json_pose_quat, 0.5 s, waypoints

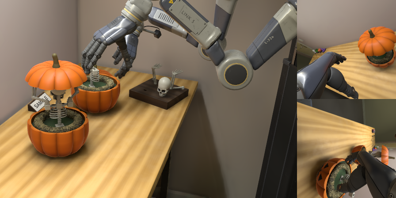R 443 -385 166, 49 -24 -84, 15 97 -19, 74, tips 15 3 125, 24 92 126, 6 92 125, -10 40 66, -21 39 60. L 591 24 341, 0 0 -100, -100 0 0, 96, tips 15 12 123, 21 -106 124, 4 -106 125, -13 -107 122, -28 -104 102. Base. Camera 856 1024 737, -33 -84 -43, -94 33 6
{"right": {"position": [0.443, -0.385, 0.166], "rotation": [0.262, 0.048, 0.957, -0.113], "gripper": 0.074, "thumb": [0.015, 0.003, 0.125], "index": [0.024, 0.092, 0.126], "middle": [0.006, 0.092, 0.125], "ring": [-0.010, 0.040, 0.066], "little": [-0.021, 0.039, 0.060]}, "left": {"position": [0.591, 0.024, 0.341], "rotation": [0.000, 0.707, -0.707, -0.001], "gripper": 0.096, "thumb": [0.015, 0.012, 0.123], "index": [0.021, -0.106, 0.124], "middle": [0.004, -0.106, 0.125], "ring": [-0.013, -0.107, 0.122], "little": [-0.028, -0.104, 0.102]}, "base": [0.000, 0.000, 0.000]}

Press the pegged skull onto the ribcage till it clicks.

{"right": {"position": [0.316, -0.370, 0.156], "rotation": [-0.033, 0.056, 0.991, -0.119], "gripper": 0.069, "thumb": [0.015, 0.005, 0.124], "index": [0.024, 0.089, 0.125], "middle": [0.006, 0.089, 0.125], "little": [-0.021, 0.039, 0.059]}, "left": {"position": [0.591, 0.024, 0.340]}}
